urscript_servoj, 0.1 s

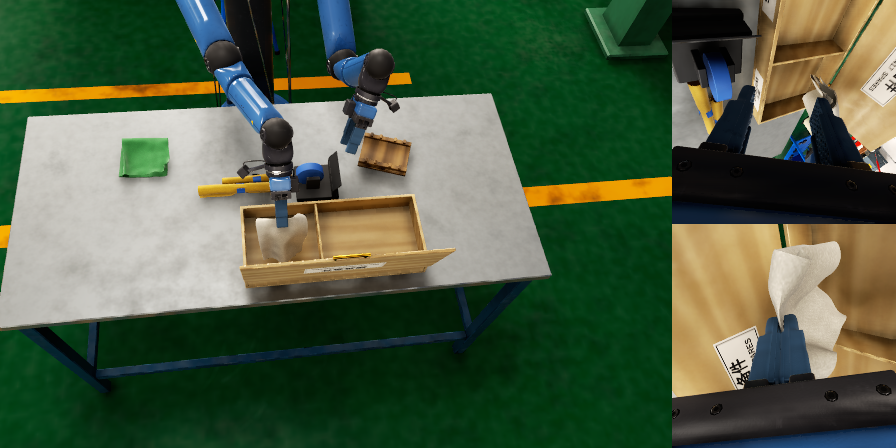R joints -19 63 43 -16 -67 -67, 846 -6 1049, 67 -4 -74, -74 4 -67, 4. L joints 8 35 106 28 -110 -87, 654 200 1079, 51 -37 -78, 84 1 54, 54. Torso joints 636. Base. Camera 1534 -88 2312, -46 15 -88, 18 98 8
servoj([-0.3390, 1.0911, 0.7520, -0.2831, -1.1654, -1.1623]) # right
rq_move(245) # right
servoj([0.1431, 0.6193, 1.8583, 0.4844, -1.9157, -1.5221]) # left
rq_move(109) # left
set_torso([0.636])
set_base([0.000, 0.000, 0.0000])

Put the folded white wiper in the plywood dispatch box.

servoj([-0.3378, 1.0895, 0.7446, -0.2871, -1.1451, -1.1578]) # right
rq_move(255) # right
set_base([0.000, 0.000, 0.0003])
